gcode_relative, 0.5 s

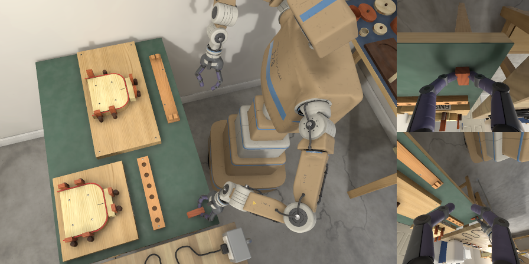R 359 -2 242, 8 37 -93, -92 39 7, 31, tips 0 -24 146, 0 24 146. L 388 476 10, 45 14 -88, -30 95 0, 20, tips 0 18 145, 0 -18 145. Base. Camera 488 656 1327, -7 -38 -92, -100 4 6

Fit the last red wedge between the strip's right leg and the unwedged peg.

T2 G91 G1 X0.1 Y0.0 Z54.3 A0.0 B0.0 C0.0 S5.1
T2 M100 (thumb) 0.0 8.3 4.9
T2 M100 (index) 0.0 -10.6 8.4
